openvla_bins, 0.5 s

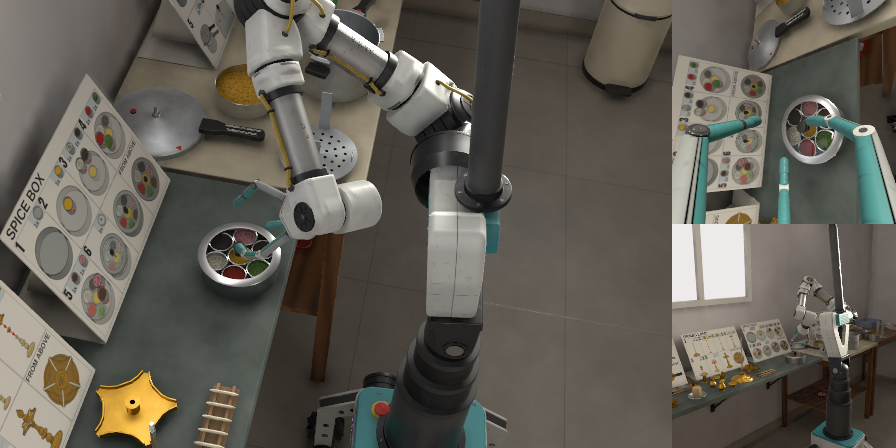R -157 2 1732, -63 10 77, 44 86 25, 78, tips 0 -46 200, 39 23 200, -39 23 200. Camera 1479, 8 -65 -76

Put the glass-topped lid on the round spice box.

129 128 127 128 128 128 132 128 127 128 129 128 128 127 128 128
